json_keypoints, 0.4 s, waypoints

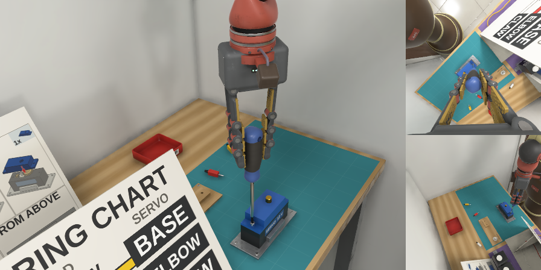R 494 77 223, -1 0 -100, 72 70 0, 32. Camera 238 565 613, 49 -68 -55, -83 -56 -5
{"arm": {"points": [494.9, 76.9, 342.6, 475.2, 59.2, 222.8, 512.3, 95.4, 222.5]}}

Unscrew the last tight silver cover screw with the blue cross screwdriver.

{"arm": {"points": [492.0, 76.6, 342.3, 470.5, 80.0, 222.4, 512.4, 72.8, 222.2]}}
